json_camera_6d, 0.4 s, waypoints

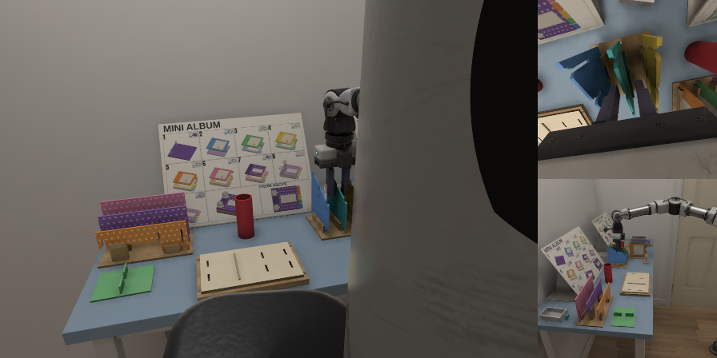R 176 30 887, 4 94 35, 98 -11 18, 26. Base. Camera 443, -5 -94 -34
{"arm": {"position": [0.176, 0.030, 0.887], "rotation": [-0.208, -0.336, 0.919, 0.977, -0.109, 0.181], "gripper": 0.026}, "base": [0.000, 0.000, 0.000]}

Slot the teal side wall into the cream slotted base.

{"arm": {"position": [0.176, 0.046, 0.893], "rotation": [-0.208, -0.338, 0.918, 0.977, -0.108, 0.182], "gripper": 0.000}, "base": [0.000, 0.000, 0.000]}
